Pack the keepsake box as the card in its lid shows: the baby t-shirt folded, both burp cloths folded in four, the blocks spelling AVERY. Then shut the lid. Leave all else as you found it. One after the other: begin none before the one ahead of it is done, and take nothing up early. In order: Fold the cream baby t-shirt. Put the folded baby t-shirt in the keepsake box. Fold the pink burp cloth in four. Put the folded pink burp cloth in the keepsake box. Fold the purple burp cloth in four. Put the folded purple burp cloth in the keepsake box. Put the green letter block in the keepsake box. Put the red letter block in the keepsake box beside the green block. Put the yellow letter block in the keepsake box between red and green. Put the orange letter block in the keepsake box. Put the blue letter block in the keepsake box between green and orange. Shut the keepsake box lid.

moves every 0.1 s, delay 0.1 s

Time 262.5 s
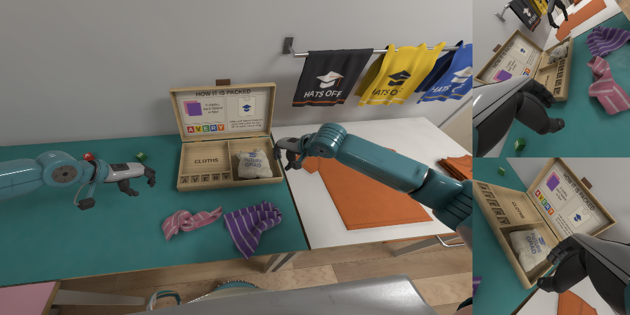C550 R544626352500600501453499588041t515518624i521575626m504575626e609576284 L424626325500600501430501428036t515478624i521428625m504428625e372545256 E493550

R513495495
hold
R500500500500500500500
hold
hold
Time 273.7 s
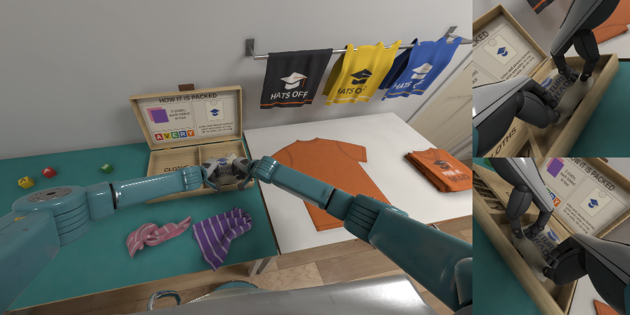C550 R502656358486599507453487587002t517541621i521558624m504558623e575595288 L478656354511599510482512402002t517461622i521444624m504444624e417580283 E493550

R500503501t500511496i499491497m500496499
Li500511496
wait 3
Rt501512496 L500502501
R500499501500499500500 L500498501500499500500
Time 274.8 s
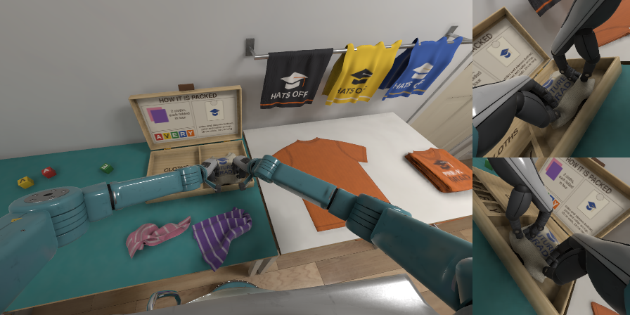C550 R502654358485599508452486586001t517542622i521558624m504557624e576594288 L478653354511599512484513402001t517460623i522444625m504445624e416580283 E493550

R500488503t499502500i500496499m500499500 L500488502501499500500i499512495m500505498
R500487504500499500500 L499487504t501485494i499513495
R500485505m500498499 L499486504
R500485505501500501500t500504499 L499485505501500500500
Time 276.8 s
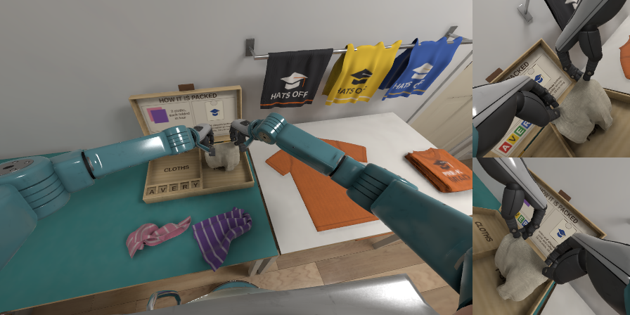C550 R500622376480597516452476584001t516540623i521556625m504555625e576582299 L474621371512597523487525404000t516459623i522444625m504447624e411565289 E493550

R498487511503500501500 L497487511502500500500t501484494
R499487511502501501500 L498487511503500500500
R499487511502501501500 L498487511503500499500
R498487511502500501500 L498487511502500499500i498514495m500504498
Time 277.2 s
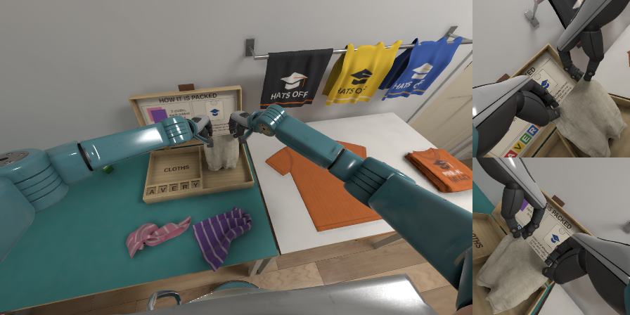C550 R499616381479596520452472583001t516540623i521556625m504555625e574580302 L473616376512596526487528405000t516459623i522444625m505447624e412562290 E493550

R498488510502500501500 L498488510502500500500
R499492507 L499493506
L499497502501500500500
Lm500505498
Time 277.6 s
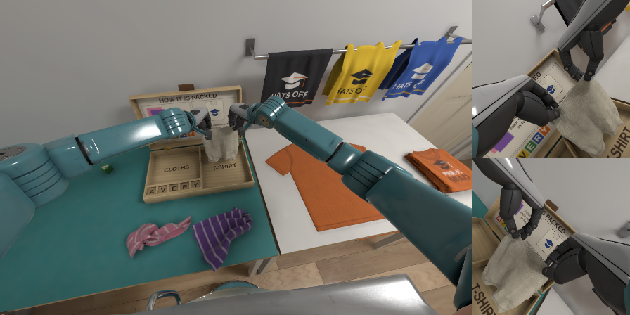C550 R498611385477595522453470583001t516540623i521557625m504555625e572577303 L472611380513595529488531406000t515459623i521444626m504447624e412560291 E493550

hold
L500501500t502483493
Li499514494
hold
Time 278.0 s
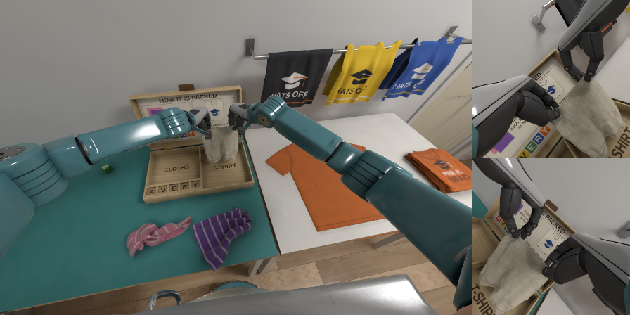C550 R498611385477595522453470583001t516540623i521557625m504555625e572577303 L472611380513595530488531406000t515459623i520444626m504448624e412561291 E493550

hold
hold
hold
hold
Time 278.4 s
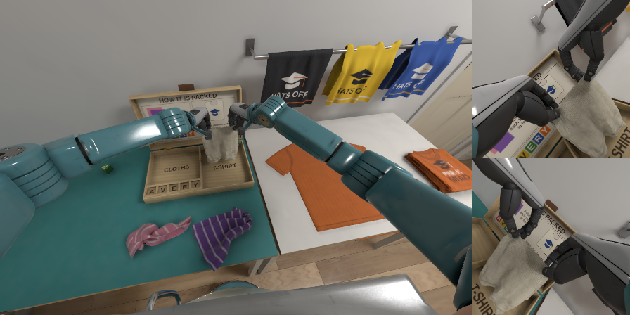C550 R498611385477595522453470583001t516540623i521557625m504555625e572577303 L472611380513595530488531406000t515459623i520444626m504448624e412561291 E493550

hold
hold
hold
hold
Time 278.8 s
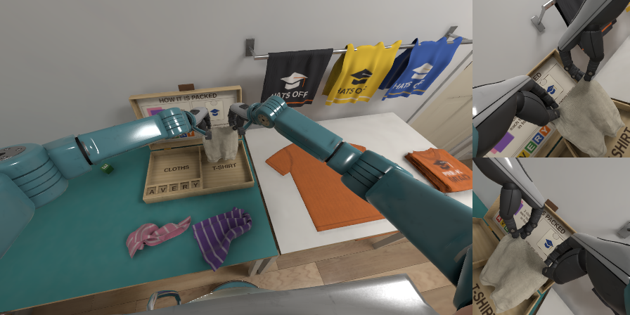C550 R498611385478595522453470583001t516540623i521557625m504555625e572577303 L472611380513595529488531406000t515459623i520444626m504448624e412561291 E493550

hold
hold
hold
hold
R499500506501500501500 L499500506
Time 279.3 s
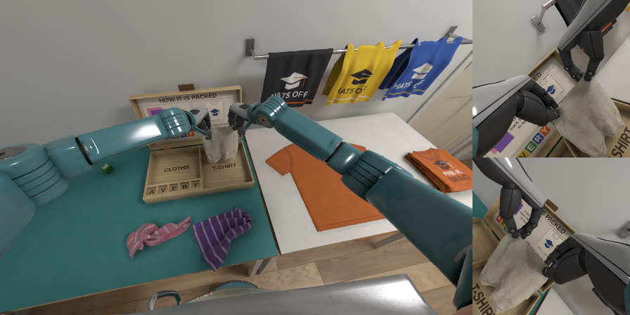C550 R498611385478595522453470583001t516540623i521557625m504555625e572577303 L472611380513595530488531406000t515459623i520444626m504448624e412561291 E493550

R498500513 L497500513501500500500
R497499516502500501500e491492507 L497499516502500499500
R496499516502500501500 L497499515502499499500
R497499515502500502500 L497500515502499500500
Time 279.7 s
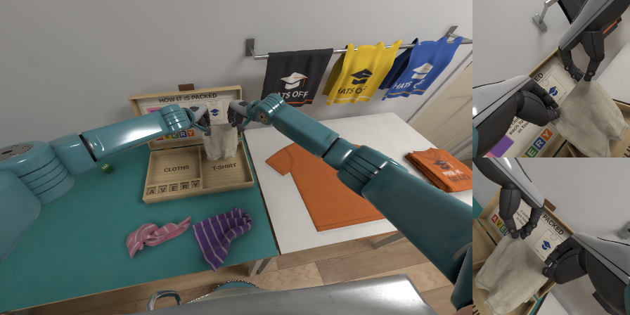C550 R497611390476594524453467582001t516540623i521557625m504555625e570575305 L471611385513594531488533406000t515459623i520444626m504448624e414560292 E493550

R497499515 L497500515502500500500
R497500515502501501500 L498500515502500500500
R497499515502501501500 L497499515502500499500
R497500514502500501500 L498500514502500499500
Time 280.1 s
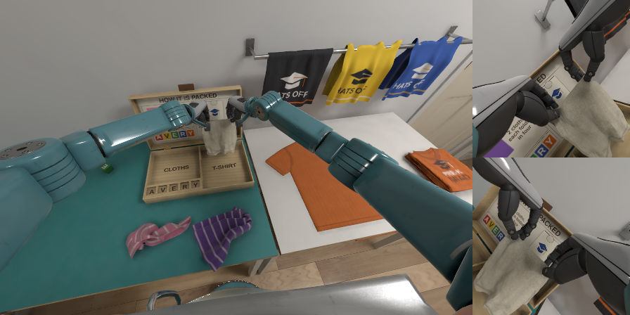C550 R495611397474593526455464582001t516540623i521557625m504555625e564572307 L470611392513593533488535407000t515459623i520444626m504448624e419560294 E493550

R498501512502500501500 L497502512502500500500
R499504508 L499504509
R499506505 L499506506
R499507503 L500507502
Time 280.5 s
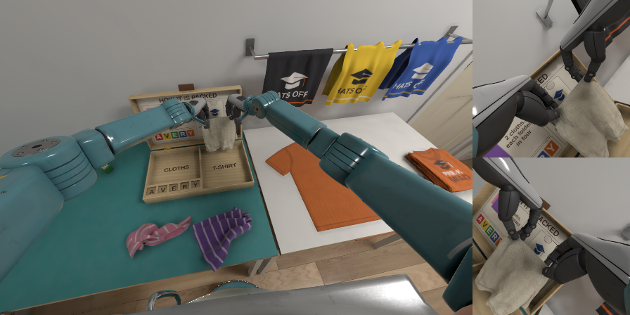C550 R495612401473592528455462581001t516540623i521557625m504555625e559570309 L469612396514593535488537408000t515459623i520444626m504448624e424560295 E493550

R499508502 L499508501
R500508500 L500508500
R501508498 L501508498
R501506496 L501506496e498501499
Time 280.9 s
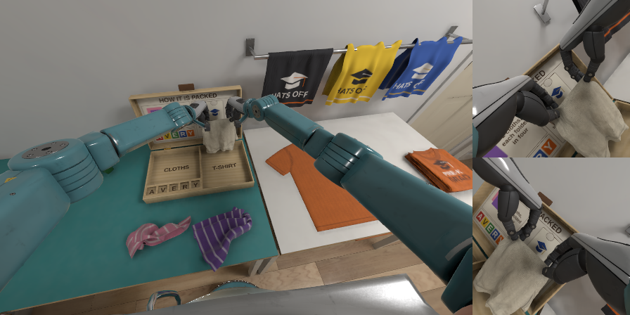C550 R495615402473592528455462581001t516540623i521557625m504555625e556570308 L469615397514593535489537408000t515459623i520444626m504448624e426562295 E493550

R501504494499500500500 L500504495
R501504492 L501503493499500500500
R502503492499500499500 L502503491
R502502492499500499500 L502502491498500500500
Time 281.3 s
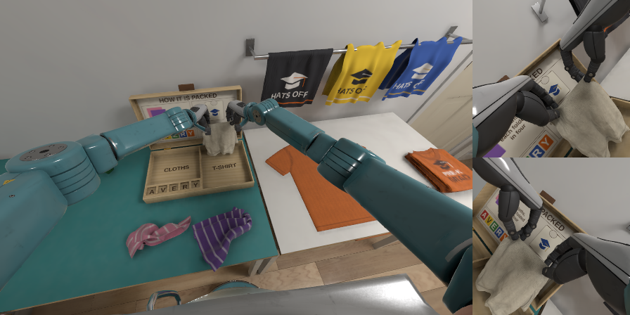C550 R495617399474593527455463581001t516540623i521557625m504555625e558572307 L470617394514593535488536407000t515459623i520444626m504448624e424563295 E493550

R502502491 L501502491
R502503490499500500500 L502503490499500500500
R502503490499500500500 L502503490499500500500
R502503490498500499500 L502503490498500501500
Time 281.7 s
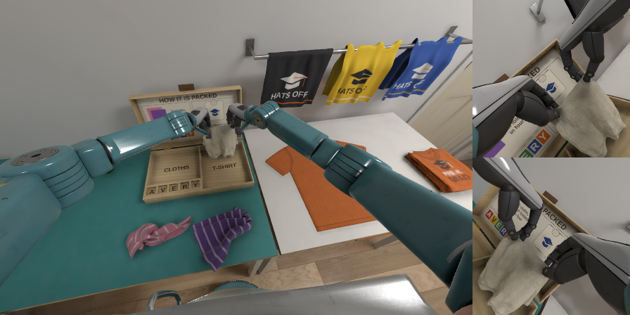C550 R496618395474593526455465582001t516540623i521557625m504555625e562575306 L470618390514593533489534407000t515459623i520444626m504448624e421564293 E493550

R502502489498499499500 L502503489
R502503488498499499500 L502504488498500500500
R502504488498500499500 L502503488498500500500
R502503488498500499500 L502503488498501500500
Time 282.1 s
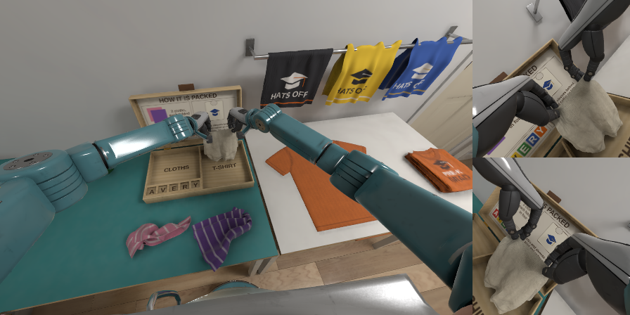C550 R497620390476594523454468582001t516540623i521557625m504555625e566578304 L471620385513594530488532406000t515459623i520444626m504448624e418565292 E493550

R503504487 L502504488498500500500
R502504488499500499500 L503504488498500500500
R502503488498500499500e509502497 L503503488498500501500
R502503488498500499500 L502503488498500501500
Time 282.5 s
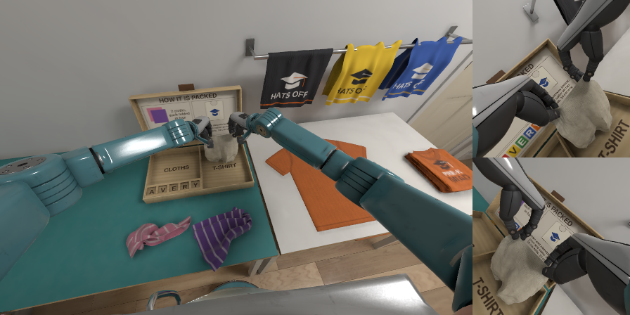C550 R498621385477595521453470583001t516540623i521557625m504555625e570581302 L472621380513595528488529405000t515459623i520444626m504448624e415566290 E493550

R502503489498499499500 L502503488498500500500e494498498
R501502493 L501502492
hold
hold
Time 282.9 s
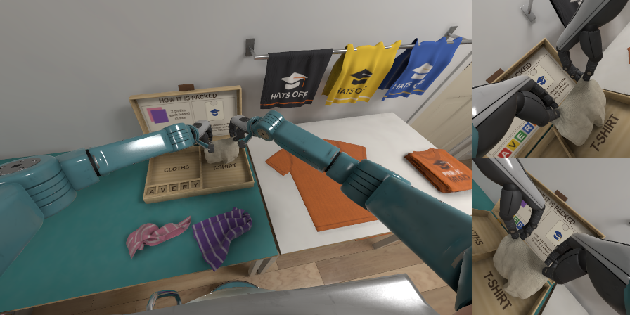C550 R499622381478596519452472583001t516540623i521557625m504555625e573581301 L473622376513596526488528405000t515459623i520444626m504448624e413566290 E493550

R500500500
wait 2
R500502498 L501501499
R501505495 L501504496499501500500
R501506493499501499500 L502506493
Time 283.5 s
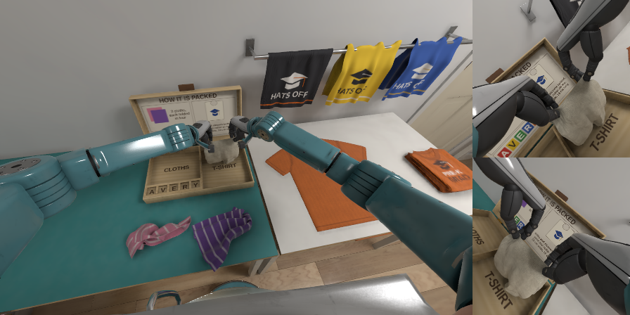C550 R499623380478596519452472583001t516540623i521556625m504555625e573582300 L473623375513596526488527405000t515459623i520444626m504448624e413566290 E493550

R501506493 L501507493499500501500
R501506493499500499500 L501507493499500501500
R502507493 L502506493499500500500
R501507493499500499500 L501506494498500500500
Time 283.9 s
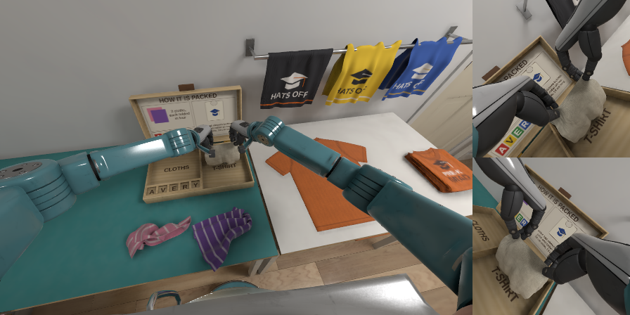C550 R499626377479596518452474584001t516540623i521556625m504555625e574583299 L474626372512596524487526404000t515459623i520444626m504448624e413568289 E493550

R501506493499500499500 L501506493
R501505493499500499500 L502506492
R502506492499500499500 L502505492499501500500
R502506491 L502505492
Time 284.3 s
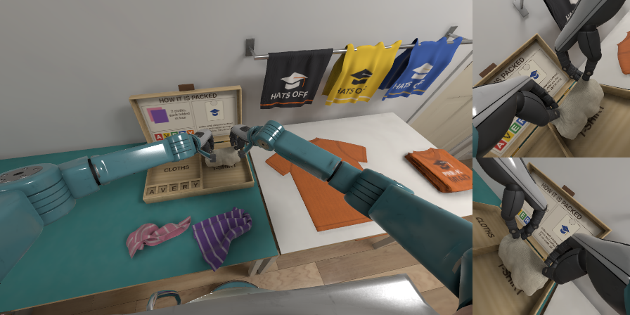C550 R500628374481597517452476584001t516540623i521556625m504555625e575585297 L475628369512597522487524404000t515459623i520444626m504448624e412569288 E493550

R502505491499500500500 L502505491499500500500
R502505491 L502505491
R501505491499500500500 L501505491499500500500
R501505492499500499500 L501505491
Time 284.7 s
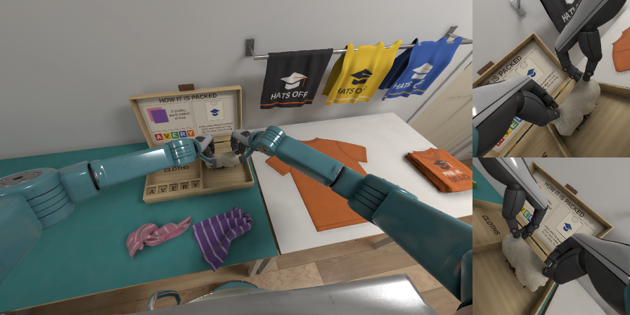C550 R501631370481597516452477585001t516540623i521556625m504555625e577587295 L475630365512597521486523404000t515459623i520444626m504448624e411571286 E493550

R502505492 L501505492499500500500
R502505491499499499500 L502505491499500501500
R502505491 L502505491499500501500
R501503493499500500500 L502504493499500500500
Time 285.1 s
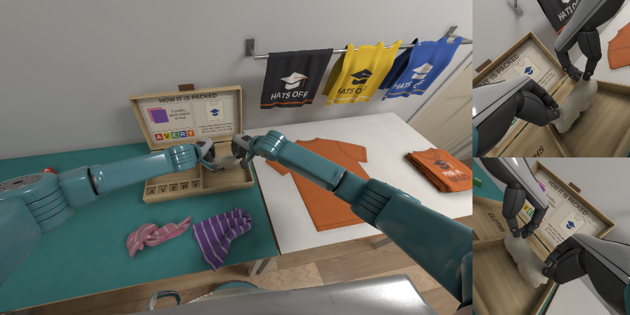C550 R501633366482597514451479585001t516540623i521556625m504555625e578588293 L476633361511597520486521403000t515460623i520444626m504448624e411572285 E493550

hold
hold
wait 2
R500503498 L500503499499500500500
R500506497499500500500 L500506497e500499501
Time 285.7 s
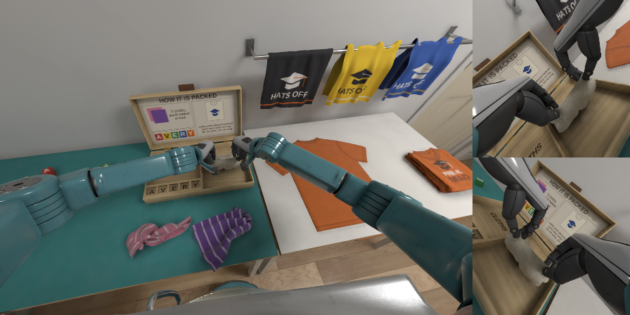C550 R502633365482597514452479585001t516540623i521556625m504555625e579589292 L476633360512597519486521403000t515460623i520445626m504448624e410573284 E493550

R500508496 L501508496
R500507496499499499500 L501507496499500500500
R501507496499499499500 L501507495
R501507497499500499500 L500507496499501501500
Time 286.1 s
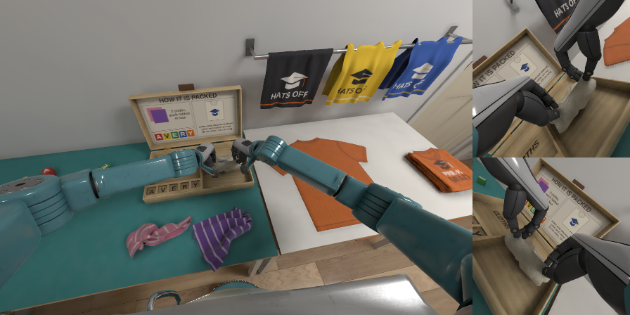C550 R502636363483598512451481585001t516540623i521556625m504555625e579590292 L477636359512598518486519403000t515460623i520445626m504448624e411574284 E493550

R501508497499500499500 L500507496
R500508496 L501507497498500500500
R500508496498500500500 L501508497
R500507497498500499500 L500508497498500500500
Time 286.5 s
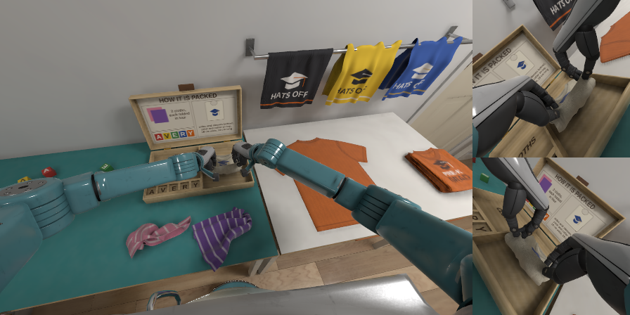C550 R502639362484598511451482585001t516540623i521556625m504555625e579591291 L477639357511598516486517403000t515460623i520445626m504448624e411575284 E493550

R500507498498500499500 L500507497
R500507498 L500507498498500500500
R501508497499500499500 L501508498498500501500
R501508498498499499500 L501507498498500501500
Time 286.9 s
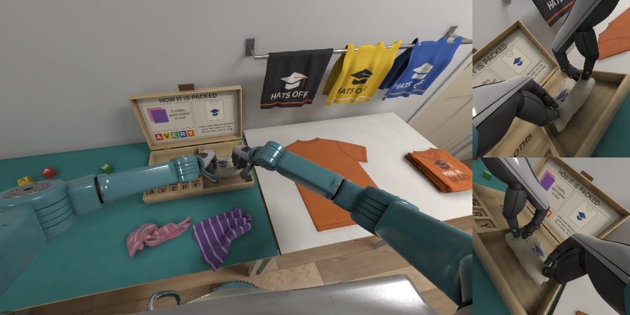C550 R502642360485598508451485586001t516540623i521556625m504555625e578591290 L477642356511598513486515402000t515460623i520445626m504448624e412576284 E493550

R501507498498499499500 L500507498
R500507498499500499500 L500508498498500500500
R500508498498500499500 L501508498
R500508499498500499500 L501508498498501500500
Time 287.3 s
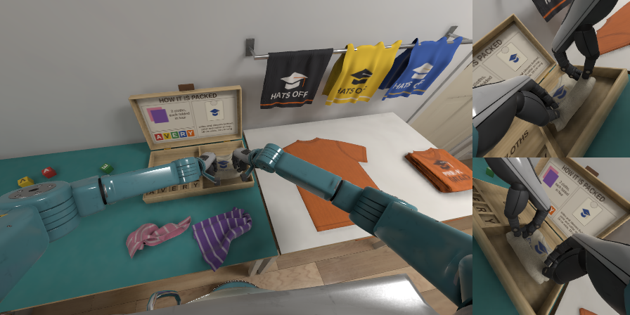C550 R502646359486599506450488585001t516540623i521556625m504555625e578592290 L477646355510599511486512402000t515460623i520445626m504448624e413577284 E493550

R500508500498500499500 L500508499498501500500
R500509499498500499500 L500508499498500501500
R500508499498500499500 L500509499497500501500
R500508499498500499500 L500508499
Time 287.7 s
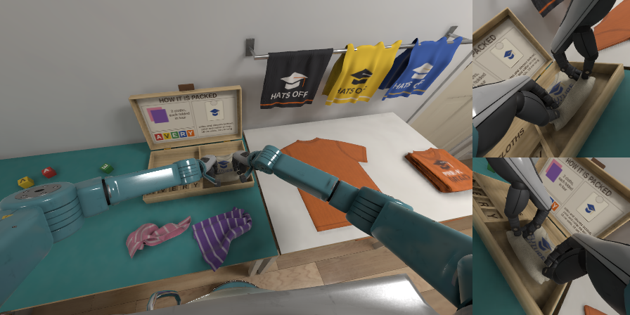C550 R503649359488599503449491586001t516540623i521556625m504555625e576592291 L477649354510599508485509402000t515460623i520445626m504448624e415578284 E493550

R500504500499500499500 L500504500499500500500
R500501500e501497503
L500500501
hold
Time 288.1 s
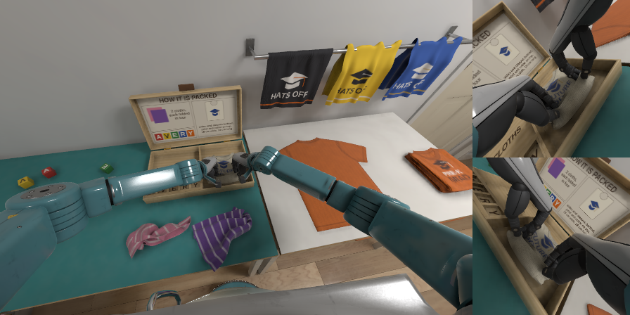C550 R503651359489599501449493586001t516540623i521556625m504555625e575592291 L478651354510599506485507401000t515460623i520445626m504448624e416578284 E493550

L500500500
R501501498 L500500497499500500500
R502501495499499499500 L500500495
R502501494 L501501494498500500500
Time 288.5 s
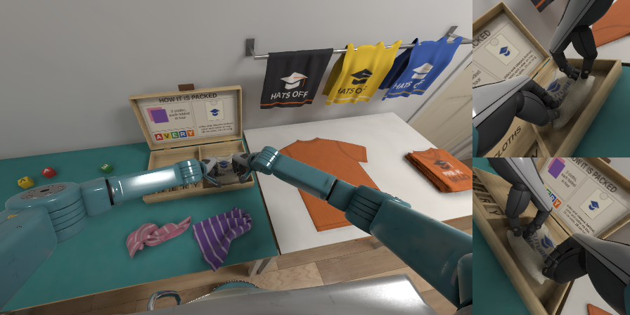C550 R503652358489599501449493586001t516540623i521556625m504555625e576591291 L478651353510599505485507401000t515460623i520445626m504448624e416578284 E493550

R501500494498500499500 L501501494e499497502
R502501494 L501501494498500501500
R502501495i500496499 L500500495
R501500496499500499500t500503499i500498499m500500499 L501500496498500500500t502489496i501510496m500501499
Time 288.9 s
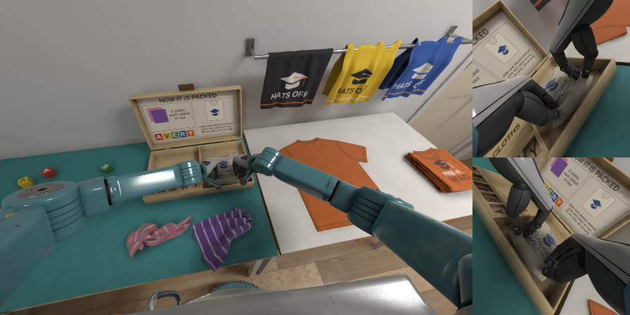C550 R504652356490600499449496586001t516540623i521556625m504555625e577592291 L478652351509600503485504401000t515460623i520445626m504448624e415577284 E493550

R500499498498500499500t499497500i500501500m500503500 Lt501499499i501501498m500495500
Rt499493501i500504500m500505500 L500499500498500500500t500506501i501496500m500492501
R500499501499499499500t499493501i500504501m500505501 Lt500508501i500495500m500492501
R500499500498499499500 L500499500499501501500t500508501i500495500
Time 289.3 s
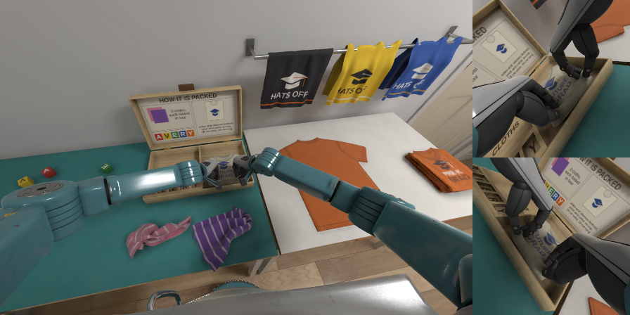C550 R504652354491600497449498586005t516537623i521558625m504558625e577591291 L478652350509600500485502401002t515461623i521443625m504444624e415577284 E493550

Rt500496500i500503500m500503500 L500499500i500497500
R500499500t500495500i500504500m500504500 L500498500499500500500t500505500i500495500m500495500
R500498500t500496500 Lm500496500
R500497500 L500498500
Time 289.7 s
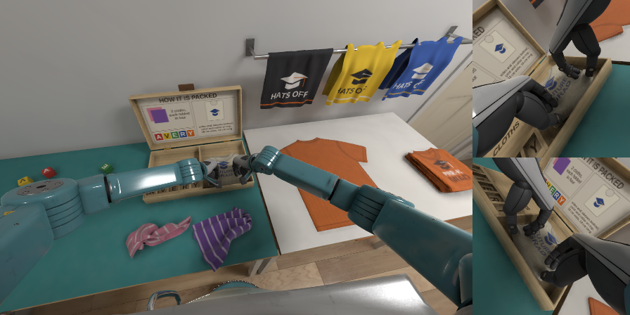C550 R504651354492600496448500585016t515531624i521562625m504562625e577591291 L478651349509600499484500401016t515469624i521438625m504438625e415576285 E493550

L500498500
R500498501 L500498500
R500497500t500498500i500502500m500502500 L500498500t500502500i500498500m500498500
R500495500 L500495500
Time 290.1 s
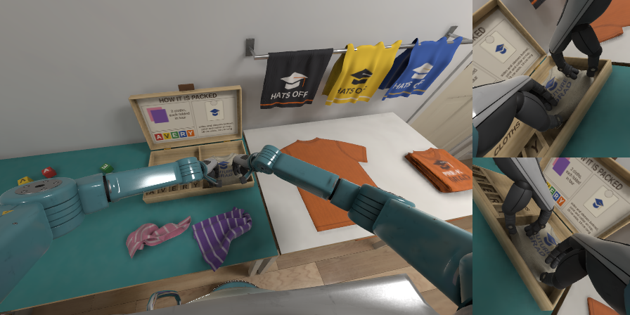C550 R504651354492600496448500586020t515529624i521564625m504564625e577591292 L478650350509600499484500401021t515471624i521435625m504435625e415576285 E493550

R500493500 L500492500
R501491500 L500491500
R501490499 L500491499
R500491500 L499491499
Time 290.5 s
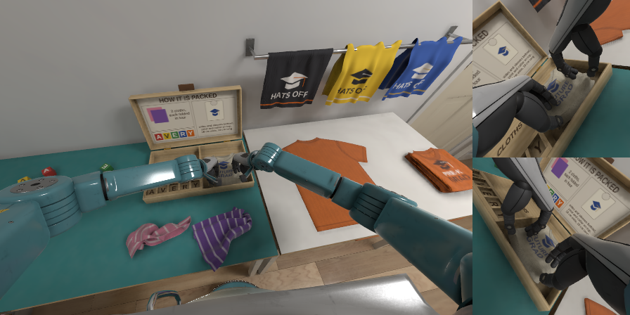C550 R504648354492600496448500586024t515527624i521566625m504566625e578590292 L478647349509600499484500401024t515473624i521433625m504433625e414575285 E493550

R501490499t500497500i500503500m500503500 L498490499t500503500i500497500m500497500
R506487496501500498500t500496500m500504500 L493486495500501502500t500504500
R511483494502500497500i500503500 L489483489500501503500
R514481492502500497500 L486481487500501504500
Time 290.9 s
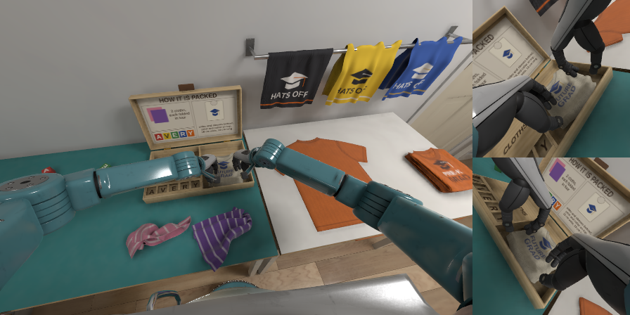C550 R505643354493600496448500586028t515525624i521568625m504568625e580589292 L477643348508600499484500401028t515475624i521431625m504431625e411572285 E493550

R514481492501500497500 L485481487501502504500
R514481492501500496500 L485481487501502504500e481485496
R513482493502500496500t501497500i500503500m500503500 L484482486500501503500t500503500i500497500m500497500
R514486493 L479487485500501502500
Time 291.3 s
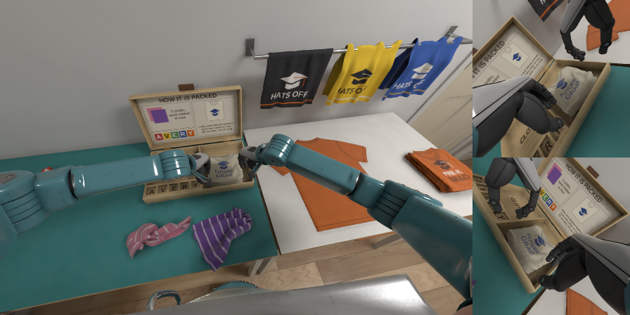C550 R511634350498600499448500586031t514524624i521570625m504570625e587587291 L470634343502600500482500402031t515476624i521430625m504431625e403568283 E493550

R514492493 L473492484i500497500
R514495492499499500500 L470494483499501500500
R514495493 L470494483499502500500
R514494493500499500500 L470494483
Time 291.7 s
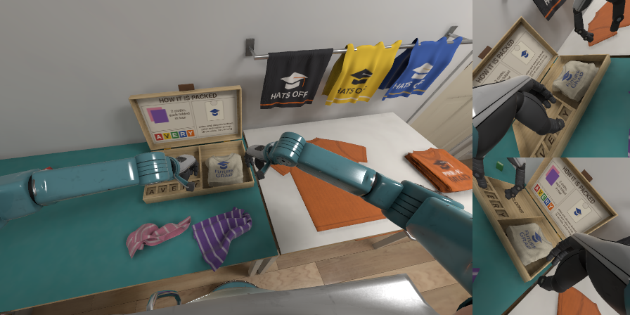C550 R517630347500600500448500585037t515521624i521573625m504573625e593585290 L459630336500600500480500402037t514479624i521427625m504428625e392564277 E493550

R513494493 L470495483500501500500e475487477
R514494493500499500500 L470495482500501500500
R514495493 L470494483500501500500
R514495493 L470495483499501500500
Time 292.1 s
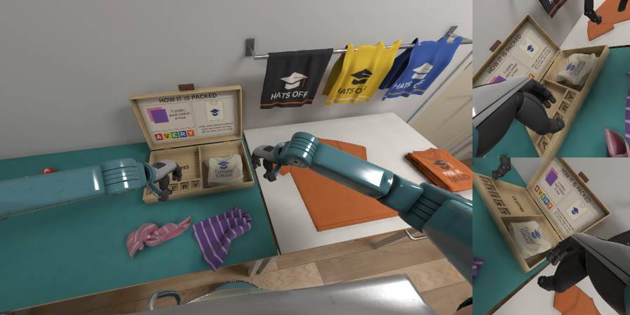C550 R524627344500600500447500585037t515521624i521573625m504573625e600582287 L446627328500600500478500402037t514479624i521427625m504428625e381559266 E493550

R514494493500499500500 L470495483499501500500
R514494493 L470494483500501500500
R513495493 L472494484500501500500
R508497496 L483497490
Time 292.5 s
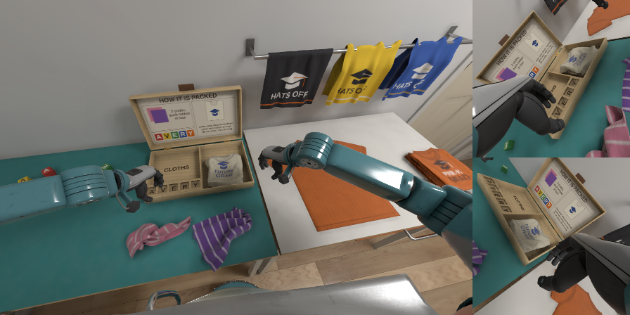C550 R530625341500600500446500584037t515521624i521573625m504573625e606580284 L433625321500600500477500403037t514479624i521427625m504428625e373554253 E493550

R503499499
hold
hold
L508502511501504502500
